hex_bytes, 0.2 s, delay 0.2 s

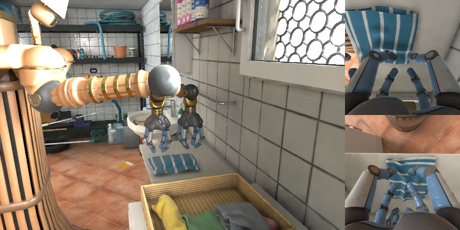R -83 485 1200, -2 100 0, 50 1 87, 46, tips 0 -33 179, 33 0 179, 0 33 179, -33 0 179. L 89 486 1246, 0 100 0, 50 0 87, 46, tips 0 33 179, 33 0 178, 0 -33 178, -33 0 179. Base. Camera 611, 0 25 97, 100 1 0

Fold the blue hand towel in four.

8B9909898800800800C3C8008008008008008008008008008008008008AD90A89D800800800C2E800800800800800800800800800800800800800800800
